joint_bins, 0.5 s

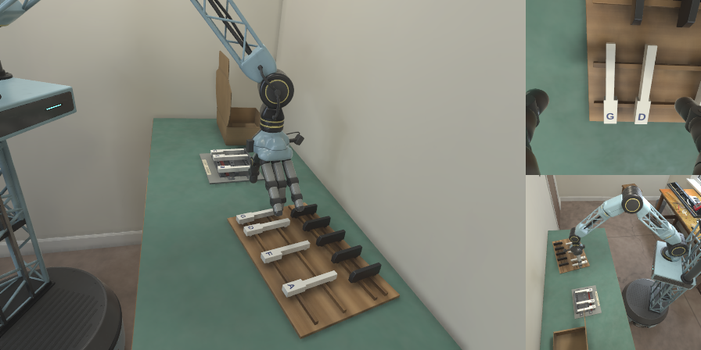R joints -12 48 1 90 -4 41 68, 792 151 112, 3 -2 -100, 59 -80 4, 139, tips 0 -83 176, 30 124 157, 0 79 179, -30 124 157. Torso joints 579. Base. Camera 879 -593 555, -12 87 -47, 98 18 10

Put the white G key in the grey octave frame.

130 129 130 126 129 131 125 180 128 135 128 128 128 128 128 114 127 128 128 128 128 128 128 128
